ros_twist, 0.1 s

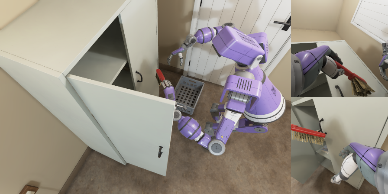R 544 -118 876, -17 59 -79, 96 28 0, 78, tips 15 0 124, 21 94 125, 4 93 125, -12 94 122. L 503 197 1020, 66 -69 -28, -16 24 -96, 15, tips 17 -34 123, 22 -64 126, 4 -64 126, -12 -57 122. Camera 255 871 1992, 28 -46 -84, -90 -43 -7

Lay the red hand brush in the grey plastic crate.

right_twist: {linear: {x: 0.000, y: 0.001, z: 0.000}, angular: {x: 0.00, y: 0.00, z: 0.00}}
right_gripper: {position: 0.078}
right_thumb: {thumb_x: 0.000, thumb_y: 0.000, thumb_z: 0.000}
right_index: {index_x: 0.000, index_y: 0.000, index_z: 0.000}
right_middle: {middle_x: 0.000, middle_y: 0.000, middle_z: 0.000}
right_ring: {ring_x: 0.000, ring_y: 0.000, ring_z: 0.000}
left_twist: {linear: {x: 0.050, y: -0.181, z: -0.147}, angular: {x: 0.35, y: 0.31, z: -0.24}}
left_gripper: {position: 0.000}
left_thumb: {thumb_x: 0.000, thumb_y: 0.000, thumb_z: 0.000}
left_index: {index_x: 0.000, index_y: 0.000, index_z: 0.000}
left_middle: {middle_x: 0.000, middle_y: 0.000, middle_z: 0.000}
left_ring: {ring_x: 0.000, ring_y: 0.000, ring_z: 0.000}
